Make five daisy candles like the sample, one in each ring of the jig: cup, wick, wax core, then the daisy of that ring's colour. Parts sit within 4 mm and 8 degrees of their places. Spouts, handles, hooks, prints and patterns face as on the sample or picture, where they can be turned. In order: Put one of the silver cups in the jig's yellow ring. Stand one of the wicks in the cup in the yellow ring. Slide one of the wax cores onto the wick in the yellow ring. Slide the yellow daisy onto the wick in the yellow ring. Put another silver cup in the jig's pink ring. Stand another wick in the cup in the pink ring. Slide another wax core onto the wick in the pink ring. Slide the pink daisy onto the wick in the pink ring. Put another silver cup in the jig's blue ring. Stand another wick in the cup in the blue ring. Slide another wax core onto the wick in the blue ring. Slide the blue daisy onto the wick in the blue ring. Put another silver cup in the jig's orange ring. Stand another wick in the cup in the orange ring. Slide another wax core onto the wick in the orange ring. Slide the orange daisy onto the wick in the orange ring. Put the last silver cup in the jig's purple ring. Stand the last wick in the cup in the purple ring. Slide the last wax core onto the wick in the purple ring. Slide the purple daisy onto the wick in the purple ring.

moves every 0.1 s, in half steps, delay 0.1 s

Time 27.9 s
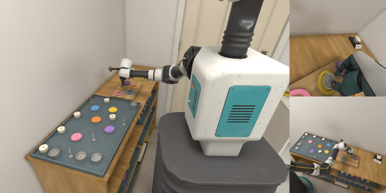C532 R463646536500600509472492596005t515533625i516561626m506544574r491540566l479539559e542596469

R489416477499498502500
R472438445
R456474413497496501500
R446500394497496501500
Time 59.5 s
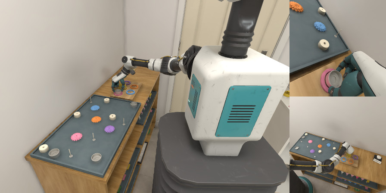C532 R457652515498600499406498467025t515519625i515573625m506544571r490541563l479539557e539586474

Rt500499500i500501500l500500501
R502496496t500496500i500503500l500500501
Rt500495500i500504500
Ri500504500
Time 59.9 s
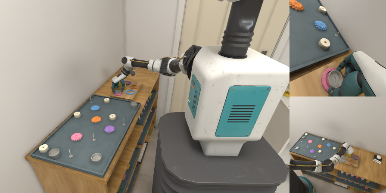C532 R457653515498600499406498467026t515518625i515574625m506544571r490541563l479539557e538587474

Rt500498500m500500502r500500502l500500501
Rm500500503
Rr500500502l500500502
Rt500501500m500500502r500500502l501500501
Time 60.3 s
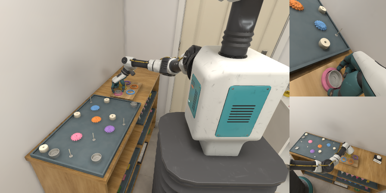C532 R457653515498600499406498467032t515514625i515579625m506543573r490541565l478539559e538587474

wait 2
R503480495
R500464487500498500500t500506500i500494500
R492454458500494500500t500512500i500488500
R484454425499492502500t500512500i500488500
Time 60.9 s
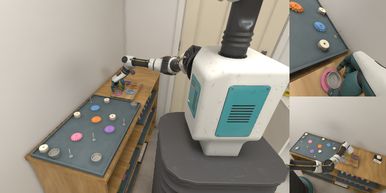C532 R457650514498600499406498467030t515515625i515578625m506543574r490541566l479539559e540585475

R479462400499490502500t500511500i501488500
R478470388499488502500t500503499i500496499
R474482382499488502500t501512496i502487496m500500498r500500498l500500499
R474490382499488502500t500502499i500497499m499500500r500499500l500500501
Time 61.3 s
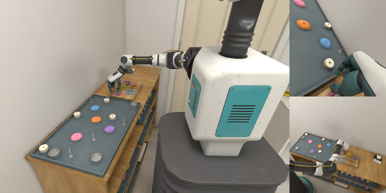C532 R453644499497600499408497461011t515528625i515564625m506543574r490541566l479539559e547577479

R473496384499488502500t501512497i502488497m500500498r500500498l500500499
R473496385499488502500t502518494i503483494m500500497r500500497l500500497
R473496385499488502500t499498502i499504502m500500501r500500501l500500501
R473496385499488502500t499499501i499502501m500500501r500500501l500500501
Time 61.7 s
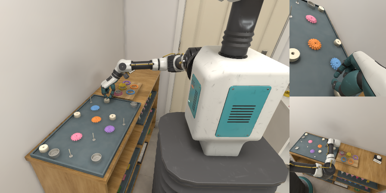C532 R448642476497600499411496454000t516537622i517554623m506543573r490540565l479539559e548585476

R473496384499488502500t499492503i498509503m500500503r500500503l500500502
R473496385499488502500i499506502
R473496384497486501500
R473496384499486502500
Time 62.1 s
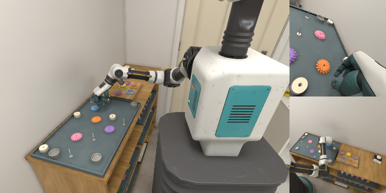C532 R442642450496600498416495446002t515534624i516559625m506543574r490540566l478539559e543603464

R473496384499488502500
R473496384499488502500
R473496385499488502500
R474496386499488502500
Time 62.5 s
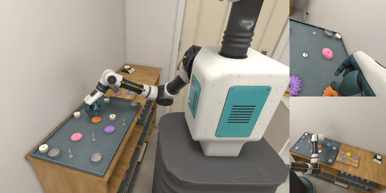C532 R437642427495600496422494438005t515532624i516561626m506544574r490540566l478539559e532619443

R474496386500488500500
R475496385500486500500
R475496385499486502500
R476496387499488502500
